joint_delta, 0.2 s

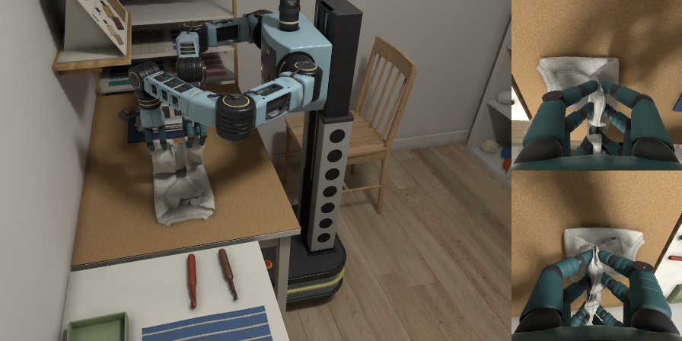R joints 92 -11 -86 77 -91 84 171, 385 181 930, 3 16 -99, -12 98 16, 2, tips 19 -10 128, 19 8 127, -19 9 129, -19 -8 128. L joints 93 42 -88 95 -88 96 -36, 495 182 931, -2 4 -100, 0 -100 -4, 0, tips 19 11 128, 19 -5 127, -19 -8 128, -19 10 128. Torso joints 631. Base. Camera 437 1277 1640, -17 -78 -60, -98 21 0

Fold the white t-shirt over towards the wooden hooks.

R499522501520501501497498t500519490i500473483m500470480r500529481 L499479500485499499507499t500482491i500525483m500529481r500471481 B498506501
